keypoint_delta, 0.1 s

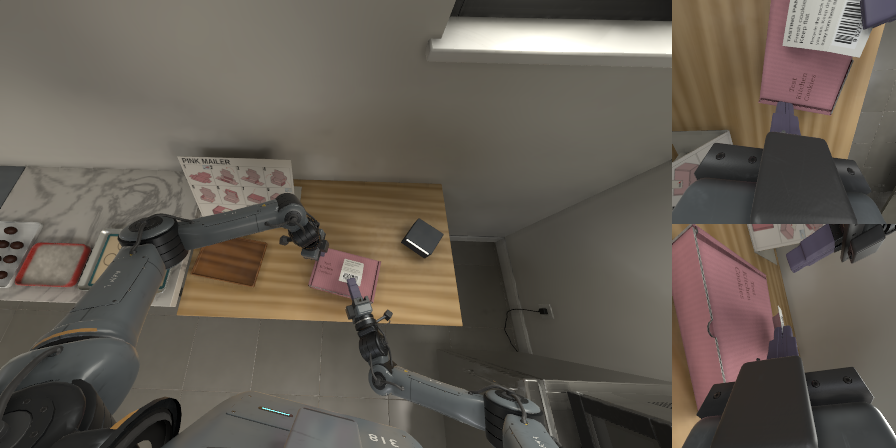R 53 827 105, -27 27 92, 8 -95 30, 0. L -55 812 207, 17 99 -4, -24 0 -97, 0. Base. Head 12 69. Camera 974, 0 93 36, 100 0 0

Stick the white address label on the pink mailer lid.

R501503502500504498501495501 L511503498496500495499500504 B500500500 E501500
